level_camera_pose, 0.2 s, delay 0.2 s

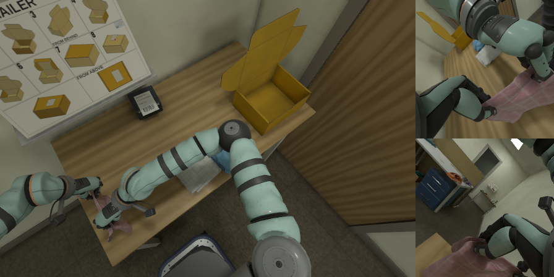R -284 719 39, -27 94 -19, -77 -33 -55, 1, tips 13 27 105, 18 40 105, 5 39 106. L -339 713 130, -16 97 -16, -72 -22 -66, 1, tips 14 -25 105, 21 -37 104, 4 -40 105. Base. Camera 897, 3 91 42, 100 -3 0
R429680260473594481423467445001t500500500i500500500m500500500 L415678283484597484428478434001t500500500i500500500m500500500 B500500500

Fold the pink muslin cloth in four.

R428684260464590475427457447000t502517494i499490496m500494497 L413682282478595479430469436000t501483495i495507497m499503498
